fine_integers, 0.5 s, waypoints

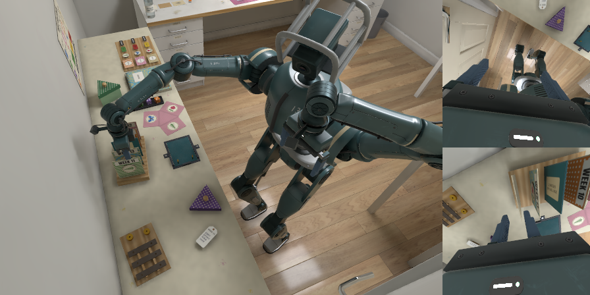R 630 -279 204, 0 0 -100, -33 -94 -1, 32. L 279 215 481, 0 0 -100, 0 -100 0, 110. Base. Camera 724 475 1114, -36 -50 -79, -83 56 2
63038,-27872,20412,-30919,5255,-59,3162,27879,21535,48103,31411,-5,-8,11000,0,0,0

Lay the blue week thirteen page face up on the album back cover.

62593,-33710,17808,-30919,5239,-55,3162,27897,21547,48130,31411,-5,-7,11000,-14,-5,-1
